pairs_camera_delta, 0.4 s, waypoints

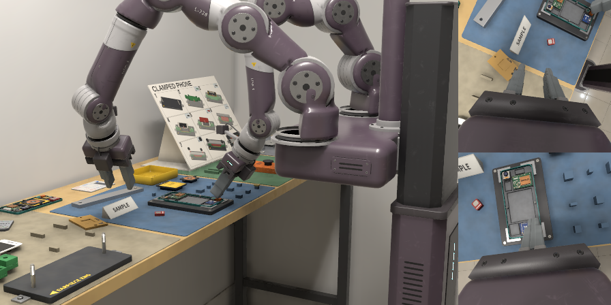R -30 98 1620, -51 75 43, 47 -17 86, 0. L -243 64 1421, 13 72 69, 97 6 -24, 39. Base. Camera 455, 0 -98 -20

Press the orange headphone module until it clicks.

R: position x=+0 y=+14 z=+3 rotation rx=+0.2 ry=+0.8 rz=-0.2 grip=+1 | L: rotation rx=-0.1 ry=+0.1 rz=+0.1 | base forward=+0 left=+1 turn_left=+0.0
